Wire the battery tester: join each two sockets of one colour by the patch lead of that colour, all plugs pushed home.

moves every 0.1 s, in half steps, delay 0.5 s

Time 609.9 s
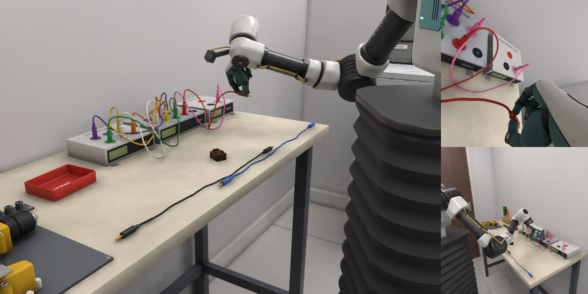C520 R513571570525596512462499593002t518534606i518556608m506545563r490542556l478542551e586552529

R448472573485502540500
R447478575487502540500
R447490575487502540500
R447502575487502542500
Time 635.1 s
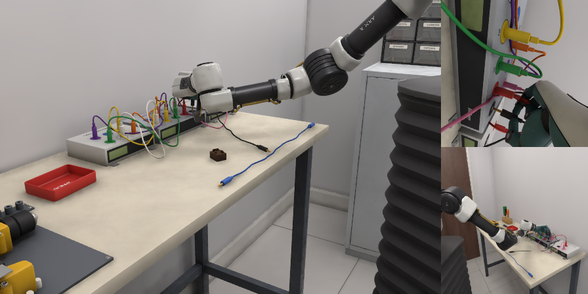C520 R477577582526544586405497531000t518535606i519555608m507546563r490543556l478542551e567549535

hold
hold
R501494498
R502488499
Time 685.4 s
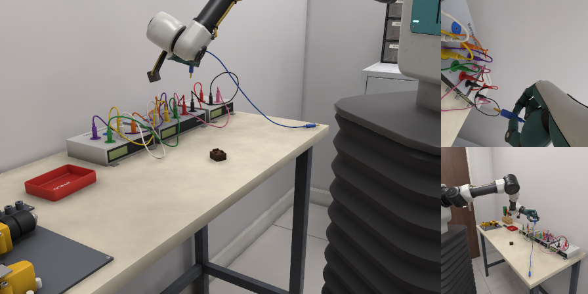C520 R480546553564547560434496575000t518536606i519556608m507545563r490543556l478542551e529474525

B503501500
B509504500
B518509500
B528513500
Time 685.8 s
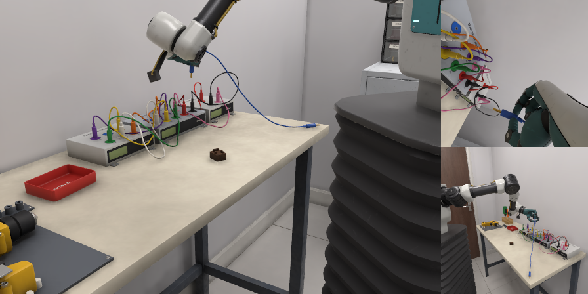C520 R480546553564547560434496575000t518535606i519556608m507545562r490543556l478542551e529474525

B536517501
B541519501
B545521501
B548522500
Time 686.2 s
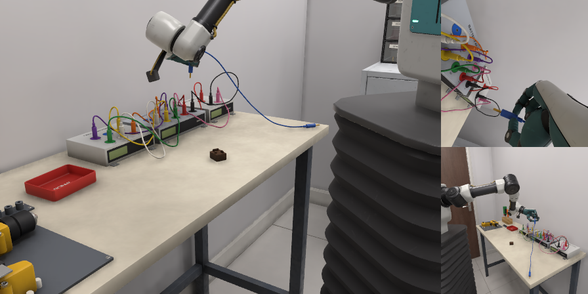C520 R479546552564548560434496575000t518535606i519556608m507545562r490543556l478542551e528474524

B548523500
B545522501
B541520501
B536517500
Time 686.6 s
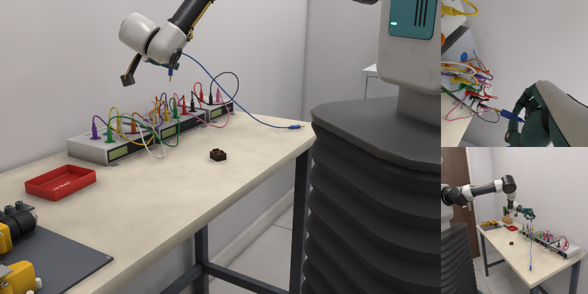C520 R465546539564547560433496574000t518535606i519556608m507545562r490543556l478542551e515474513

B529513500
B521509500
B512505500
hold
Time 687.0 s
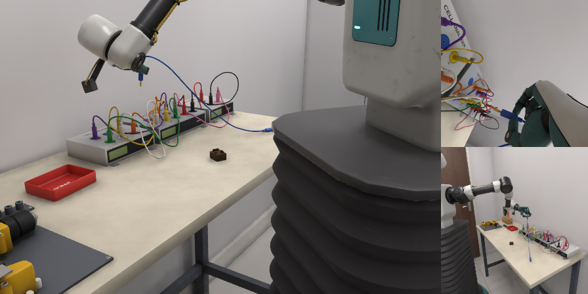C520 R448546524564547560433496574000t518535606i519556608m507545562r490543556l478542551e499474498

hold
hold
hold
hold
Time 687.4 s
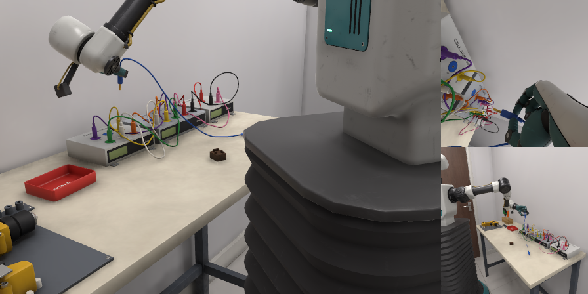C520 R439546516564547560433496574000t518535606i519556608m507545562r490543556l478542551e489475489

hold
hold
hold
hold
